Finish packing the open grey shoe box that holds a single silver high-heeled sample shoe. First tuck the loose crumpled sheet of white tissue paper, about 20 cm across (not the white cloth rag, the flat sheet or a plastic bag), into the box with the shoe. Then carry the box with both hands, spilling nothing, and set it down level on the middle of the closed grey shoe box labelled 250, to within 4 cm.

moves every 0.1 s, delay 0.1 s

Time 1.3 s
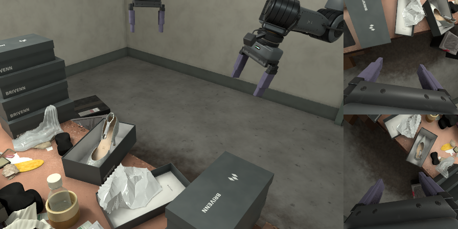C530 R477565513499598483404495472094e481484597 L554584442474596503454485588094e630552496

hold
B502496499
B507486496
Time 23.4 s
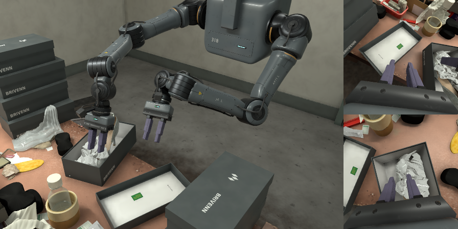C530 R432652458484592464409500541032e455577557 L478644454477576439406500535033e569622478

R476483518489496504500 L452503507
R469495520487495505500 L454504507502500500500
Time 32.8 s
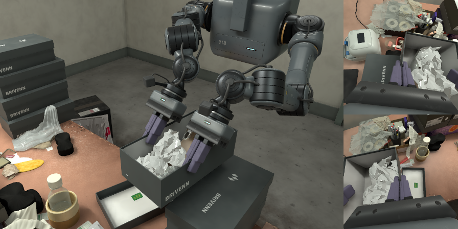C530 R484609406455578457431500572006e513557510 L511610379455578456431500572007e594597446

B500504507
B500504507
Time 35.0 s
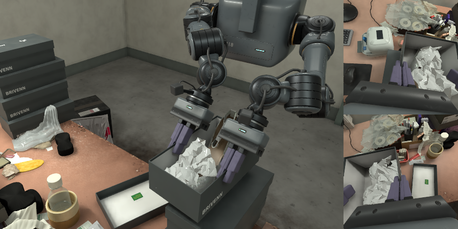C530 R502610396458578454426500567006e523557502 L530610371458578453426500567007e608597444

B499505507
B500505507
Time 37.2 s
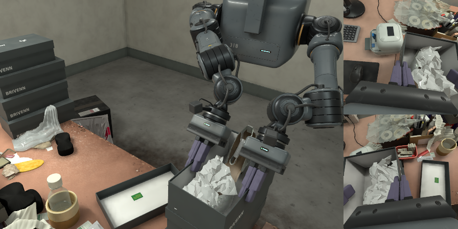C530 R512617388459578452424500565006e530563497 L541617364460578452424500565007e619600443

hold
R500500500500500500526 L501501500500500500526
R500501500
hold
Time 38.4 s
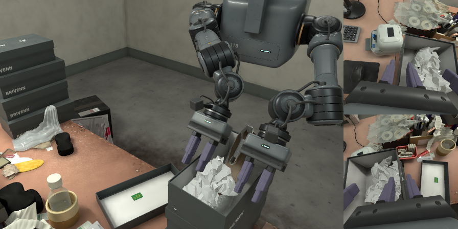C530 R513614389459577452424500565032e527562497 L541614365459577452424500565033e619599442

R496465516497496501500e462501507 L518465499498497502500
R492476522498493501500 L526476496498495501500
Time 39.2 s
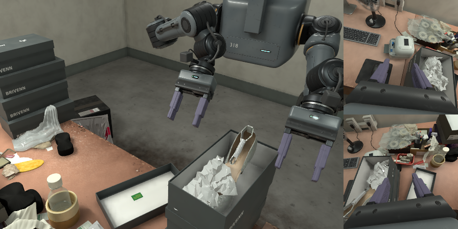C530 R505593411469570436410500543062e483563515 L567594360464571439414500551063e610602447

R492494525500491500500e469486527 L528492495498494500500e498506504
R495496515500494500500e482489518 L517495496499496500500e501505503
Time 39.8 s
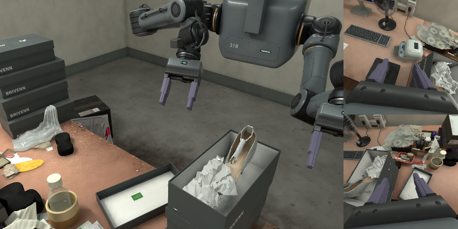C530 R502590421477569432406500533066e474558524 L578591357468569435410500544066e610604449

hold
hold
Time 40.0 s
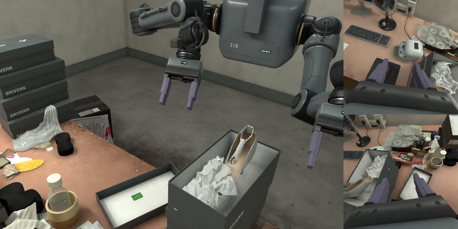C530 R502590421477569432406500533066e474558524 L578591357468569435410500544066e610605449

hold
hold
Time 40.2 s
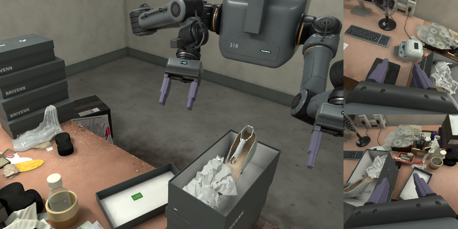C530 R502590421477569432406500533066e474558524 L578591357468569435410500544066e610605449

hold
hold
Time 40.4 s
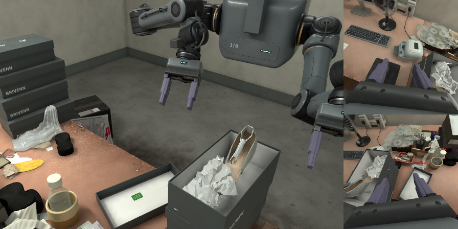C530 R502590421477569432406500533066e474558524 L578591357468569435410500544066e610605449

hold
hold
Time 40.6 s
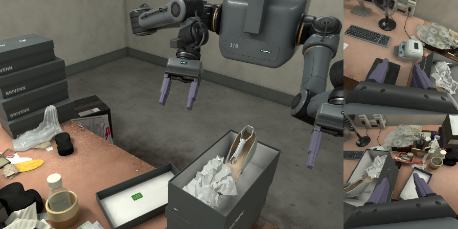C530 R502590421477569432406500533066e474558524 L578591357468569435410500544066e610605449

done
